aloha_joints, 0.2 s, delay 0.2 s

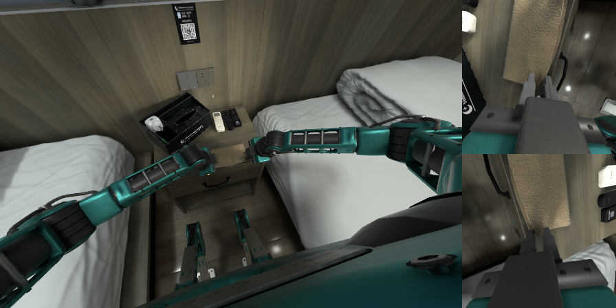R joints 46 48 -86 96 -144 42 156, 460 -193 29, 42 20 -88, 91 -5 42, 18. L joints 40 14 -76 82 28 -59 -20, 457 -33 30, 37 -27 -89, -93 -6 -37, 18. Torso joints 28. Camera 110 -19 591, 55 -15 -82, -26 -96 0
[0.695, 0.243, -1.327, 1.426, 0.481, -1.028, -0.349, 0.19, 0.800, 0.845, -1.502, 1.678, -2.507, 0.733, 2.728, 0.20, 0.028]

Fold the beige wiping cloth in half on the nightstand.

[0.747, 0.306, -1.296, 1.569, 0.560, -1.147, -0.352, 0.42, 0.864, 0.930, -1.475, 1.796, -2.392, 0.816, 2.671, 0.42, 0.029]
